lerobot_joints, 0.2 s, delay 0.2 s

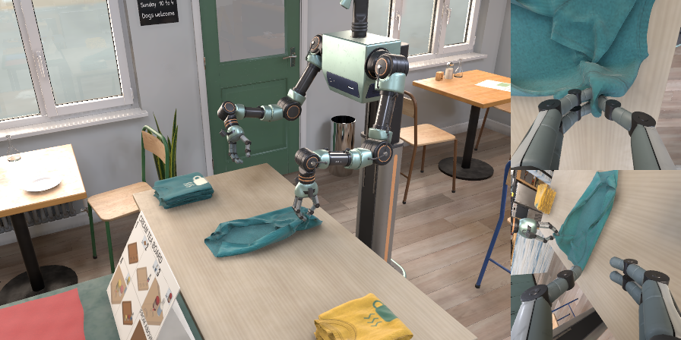R joints 26 4 77 51 -99 70, 558 -100 196, 1 72 -69, 47 -61 -63, 40, tips 0 -29 146, 12 28 147, -12 28 147. L joints 12 11 91 11 -102 -5, 483 304 94, 1 0 -100, -100 10 -1, 1, tips 0 9 143, 12 -9 145, -12 -9 145. Torso joints 821. Base. Camera 1286 1631 1035, -37 -82 -43, -90 43 -4
{"right_j1.pos": 26.3, "right_j2.pos": 4.3, "right_j3.pos": 76.7, "right_j4.pos": 51.2, "right_j5.pos": -98.9, "right_j6.pos": 70.5, "right_grip.pos": 32, "right_thumb_x.pos": 0.0, "right_thumb_y.pos": -29.2, "right_thumb_z.pos": 145.8, "right_index_x.pos": 11.5, "right_index_y.pos": 28.1, "right_index_z.pos": 146.9, "right_middle_x.pos": -11.5, "right_middle_y.pos": 28.1, "right_middle_z.pos": 146.9, "left_j1.pos": 11.8, "left_j2.pos": 11.1, "left_j3.pos": 91.0, "left_j4.pos": 11.2, "left_j5.pos": -102.0, "left_j6.pos": -5.3, "left_grip.pos": 1, "left_thumb_x.pos": 0.0, "left_thumb_y.pos": 9.1, "left_thumb_z.pos": 143.4, "left_index_x.pos": 11.5, "left_index_y.pos": -9.3, "left_index_z.pos": 145.2, "left_middle_x.pos": -11.5, "left_middle_y.pos": -9.3, "left_middle_z.pos": 145.0, "t1.pos": 821.0, "forward.pos": 0.0, "left.pos": 0.0, "turn_left.pos": 0.0}

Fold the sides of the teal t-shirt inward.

{"right_j1.pos": 26.3, "right_j2.pos": 4.3, "right_j3.pos": 76.7, "right_j4.pos": 51.2, "right_j5.pos": -98.9, "right_j6.pos": 70.5, "right_grip.pos": 32, "right_thumb_x.pos": 0.0, "right_thumb_y.pos": -29.3, "right_thumb_z.pos": 145.8, "right_index_x.pos": 11.5, "right_index_y.pos": 28.2, "right_index_z.pos": 146.8, "right_middle_x.pos": -11.5, "right_middle_y.pos": 28.2, "right_middle_z.pos": 146.9, "left_j1.pos": 12.2, "left_j2.pos": 5.3, "left_j3.pos": 90.8, "left_j4.pos": 5.6, "left_j5.pos": -102.6, "left_j6.pos": -2.1, "left_grip.pos": 0, "left_thumb_x.pos": 0.0, "left_thumb_y.pos": -9.8, "left_thumb_z.pos": 133.3, "left_index_x.pos": 11.5, "left_index_y.pos": 6.6, "left_index_z.pos": 138.1, "left_middle_x.pos": -11.5, "left_middle_y.pos": 4.8, "left_middle_z.pos": 138.8, "t1.pos": 821.0, "forward.pos": 0.2, "left.pos": 0.1, "turn_left.pos": 0.0}
